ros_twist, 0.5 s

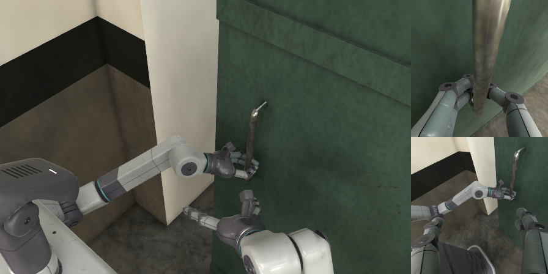R 362 -95 1262, 41 73 -55, 78 -59 -19, 126, tips 0 -75 146, 12 74 147, -12 74 147. L 674 23 1020, 77 -50 -41, -54 -84 0, 0, tips 0 5 144, 12 0 144, -12 -1 144. Camera -38 -384 2014, 52 44 -73, 65 -76 0

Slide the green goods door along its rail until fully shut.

right_twist: {linear: {x: 0.001, y: 0.004, z: 0.000}, angular: {x: 0.00, y: 0.00, z: 0.00}}
right_gripper: {position: 0.126}
right_thumb: {thumb_x: 0.000, thumb_y: 0.000, thumb_z: 0.000}
right_index: {index_x: 0.000, index_y: 0.000, index_z: 0.000}
right_middle: {middle_x: 0.000, middle_y: 0.000, middle_z: 0.000}
left_twist: {linear: {x: -0.002, y: 0.045, z: 0.001}, angular: {x: 0.01, y: 0.00, z: 0.03}}
left_gripper: {position: 0.000}
left_thumb: {thumb_x: 0.000, thumb_y: -0.005, thumb_z: -0.004}
left_index: {index_x: 0.000, index_y: 0.005, index_z: -0.003}
left_middle: {middle_x: 0.000, middle_y: 0.004, middle_z: -0.002}
